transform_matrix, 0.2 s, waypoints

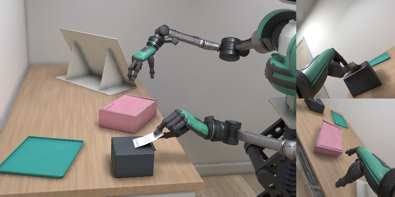R 571 -292 988, 5 5 -100, 69 72 7, 96, tips 15 -13 123, 24 106 124, 6 106 126, -10 40 67, -21 39 60. L 479 256 969, 85 25 -47, -46 -11 -88, 0, tips 15 -40 123, 17 -52 125, 6 -45 63, -10 -42 57, -22 -41 51. Base. Camera 472 1246 1403, 4 -95 -31, -100 -6 5
right matrix: -0.720 0.692 0.054 0.571 0.694 0.718 0.047 -0.292 -0.006 0.071 -0.997 0.988; gripper: 0.096; thumb: 0.015 -0.013 0.123; index: 0.024 0.106 0.124; middle: 0.006 0.106 0.126; ring: -0.010 0.040 0.067; little: -0.021 0.039 0.060
left matrix: 0.270 -0.456 0.848 0.479 -0.963 -0.110 0.248 0.256 -0.020 -0.883 -0.468 0.969; gripper: 0.000; thumb: 0.015 -0.040 0.123; index: 0.017 -0.052 0.125; middle: 0.006 -0.045 0.063; ring: -0.010 -0.042 0.057; little: -0.022 -0.041 0.051
base: 0.000 0.000 0.000

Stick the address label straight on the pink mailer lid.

right index: 0.025 0.105 0.124; ring: -0.010 0.041 0.066; little: -0.021 0.039 0.059
left matrix: 0.271 -0.455 0.848 0.468 -0.962 -0.110 0.248 0.253 -0.020 -0.884 -0.468 1.005; thumb: 0.016 -0.044 0.122; index: 0.017 -0.046 0.123; middle: 0.006 -0.045 0.064; little: -0.021 -0.041 0.052
